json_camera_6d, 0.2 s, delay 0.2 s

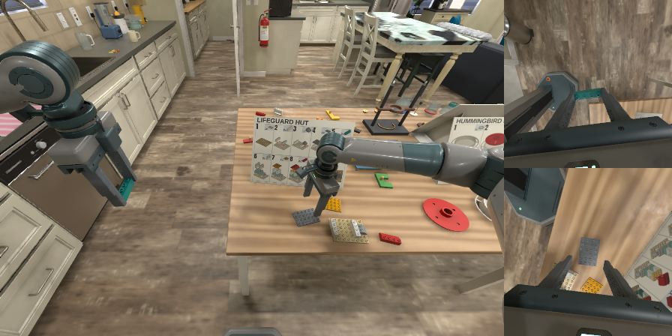R 221 130 733, 0 71 70, -23 -68 69, 78. L -299 48 466, 0 71 71, -8 -70 71, 63. Base. Head 0 45. Camera 711, 0 -71 -71
{"right": {"position": [0.221, 0.130, 0.733], "rotation": [-0.974, 0.161, -0.158, -0.226, -0.684, 0.694], "gripper": 0.078}, "left": {"position": [-0.299, 0.048, 0.466], "rotation": [-0.997, 0.054, -0.057, -0.078, -0.704, 0.706], "gripper": 0.063}, "base": [0.000, 0.000, 0.000], "head": [0.001, 0.781]}

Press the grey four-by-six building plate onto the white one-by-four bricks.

{"right": {"position": [0.219, 0.157, 0.760], "rotation": [-0.968, 0.176, -0.177, -0.249, -0.686, 0.683], "gripper": 0.078}, "left": {"position": [-0.298, 0.048, 0.466], "rotation": [-0.997, 0.054, -0.057, -0.078, -0.704, 0.706], "gripper": 0.052}, "base": [0.000, 0.000, 0.000], "head": [0.001, 0.781]}
